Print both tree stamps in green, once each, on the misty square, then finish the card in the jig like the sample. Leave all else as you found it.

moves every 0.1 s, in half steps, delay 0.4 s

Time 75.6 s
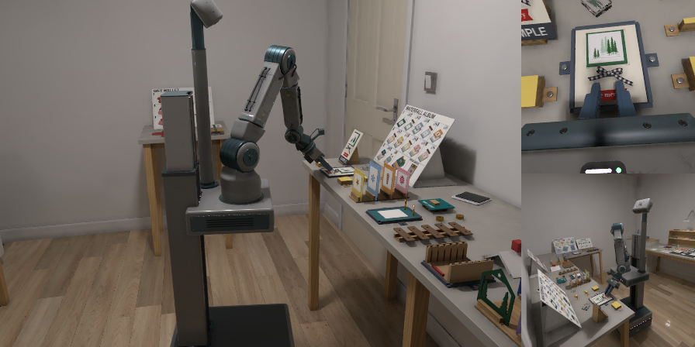C517 R575635712567573513518500402020e520515664

hold
hold
R500494500
R500476500
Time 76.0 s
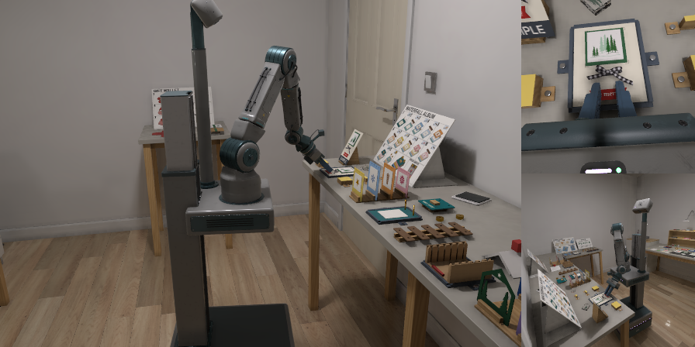C517 R575637711567573513518500402020e521516665

R497448497
R494426494500500500540
R493414493500500500540
R489410491500500500540
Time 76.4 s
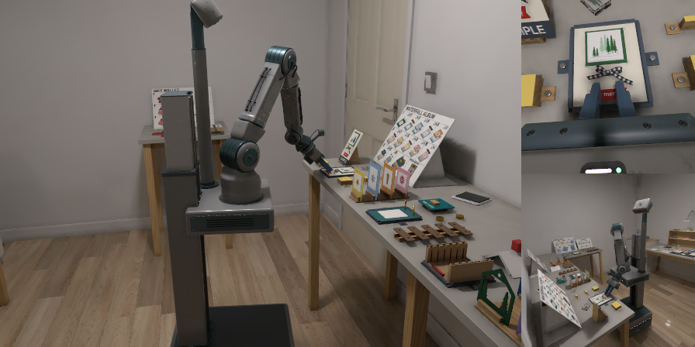C517 R575636711567573512518500402020e520515665

R486412489500500500540
R483418486500500500535
R485436487
R487456490
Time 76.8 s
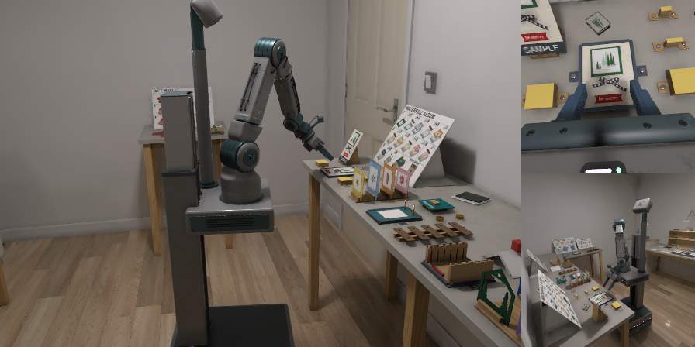C517 R574619710568573513518500402073e511508656

R493478496
hold
hold
R500500500
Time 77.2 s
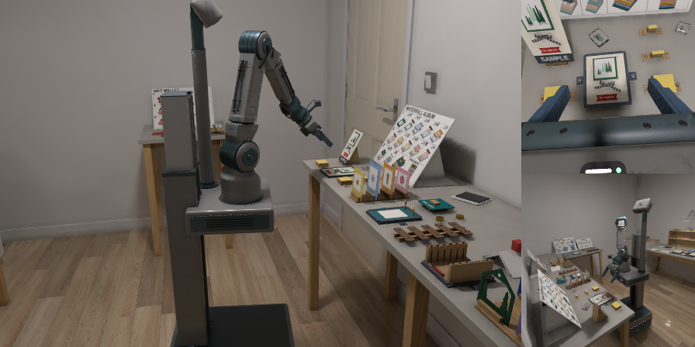C517 R570602708568573513519500402110e496501643

hold
hold
hold
hold
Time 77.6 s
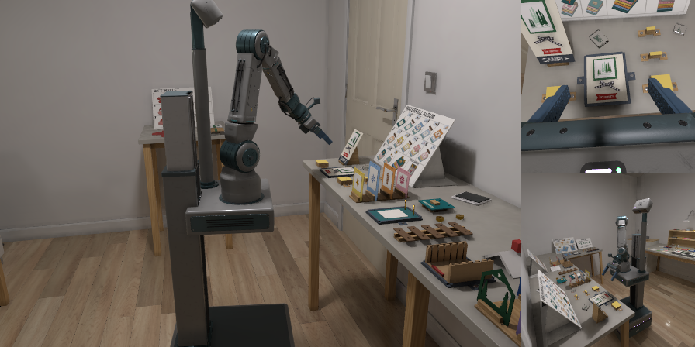C517 R570601707567573513519500402110e496501642

hold
hold
hold
hold
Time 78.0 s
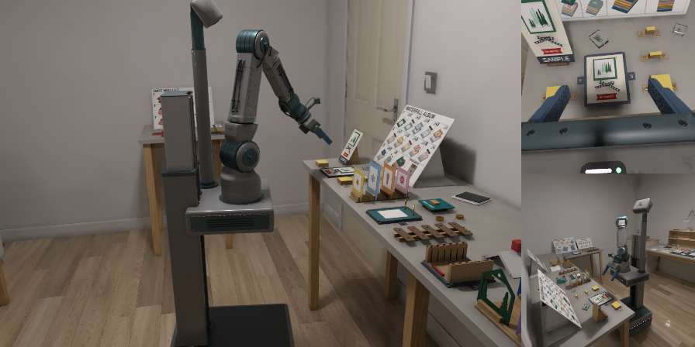C517 R570601707568573513519500402110e496501642

hold
hold
hold
hold
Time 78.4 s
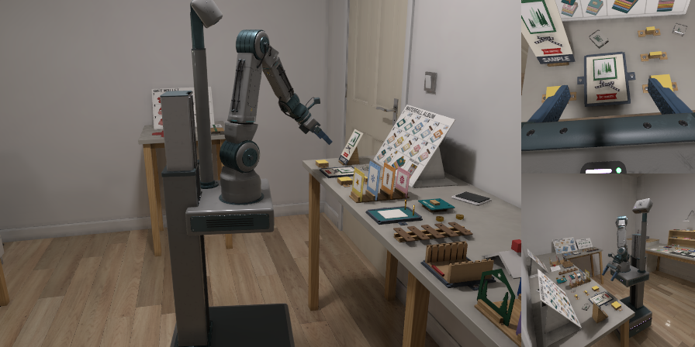C517 R570601707568573513519500402110e496501642

done
